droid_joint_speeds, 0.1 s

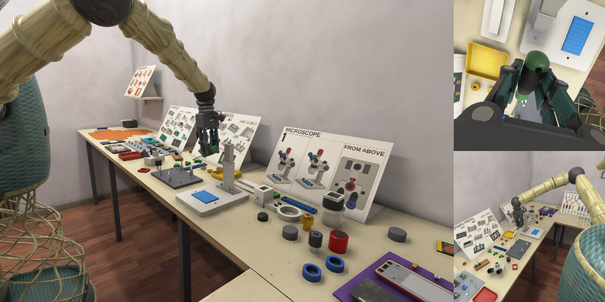R joints 126 34 44 99 -70 -68 -57, 784 -226 156, 5 -13 -99, -96 -29 -1, 33. Torso joints 552. Base. Camera 461 -1110 393, 40 88 -25, 91 -41 2

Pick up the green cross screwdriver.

[0.53, -0.35, -0.49, 0.44, -0.72, -0.46, 0.51, 0.83, -0.009, 0.000, 0.000, 0.00]
